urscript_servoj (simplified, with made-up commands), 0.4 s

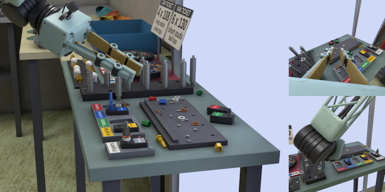R joints 12 56 82 -58 83 -27, 762 -446 912, -48 -76 -45, -77 61 -20, 29. Torso joints 18. Camera -410 -229 1208, 93 -20 -29, -21 -98 0
servoj([0.2099, 0.9692, 1.4241, -1.0083, 1.4549, -0.4679])
rq_move(213)
set_torso([0.018])

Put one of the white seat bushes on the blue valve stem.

servoj([0.4224, 0.8881, 1.3094, -0.5700, 1.0858, -0.6731])
